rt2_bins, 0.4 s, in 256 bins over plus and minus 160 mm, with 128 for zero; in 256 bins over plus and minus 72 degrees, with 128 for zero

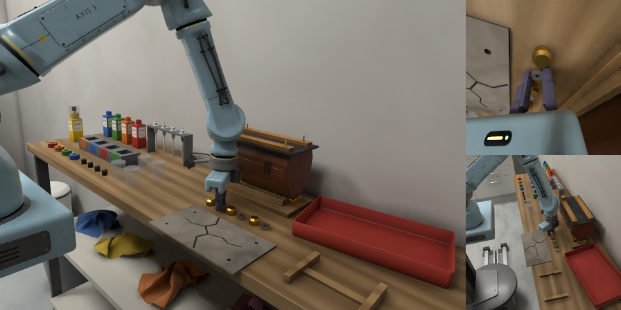R 509 -154 15, 0 1 -100, 87 49 0, 19. Base. Camera -27 -654 350, 72 63 -28, 67 -74 5

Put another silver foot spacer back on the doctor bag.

0 128 128 140 128 128 131 255 128 128 128
